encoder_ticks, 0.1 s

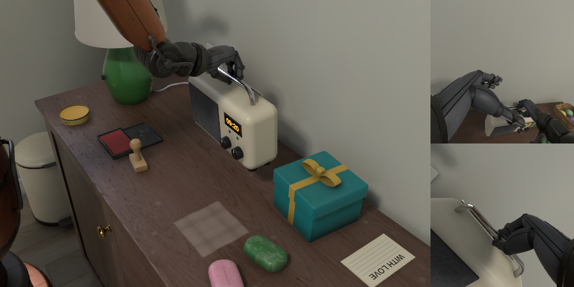R joints 1 54 -12 98 -8 -39 -8, 663 -194 243, 48 2 -88, 87 5 48, 0, tips 13 32 104, 18 41 105, 5 40 103, -10 39 102. L joints 22 44 37 104 -52 -14 73, 587 -28 428, 7 -92 -39, -100 -8 1, 81, tips 13 10 103, 18 -89 104, 3 -89 105, -11 -90 102. Torso joints 271. Camera 140 -912 700, 45 68 -58, 83 -56 -2
2055,2666,1913,3160,1952,1607,1962,0,13,32,104,18,41,105,5,40,103,-10,39,102,2295,2551,2468,3232,1453,1886,2875,81,13,10,103,18,-89,104,3,-89,105,-11,-90,102,271

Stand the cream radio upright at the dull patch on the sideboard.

2061,2618,1907,3275,1942,1550,1956,0,17,60,89,16,24,96,4,36,100,-9,34,100,2294,2549,2466,3235,1456,1884,2874,81,13,10,103,18,-89,104,3,-89,105,-11,-90,102,271
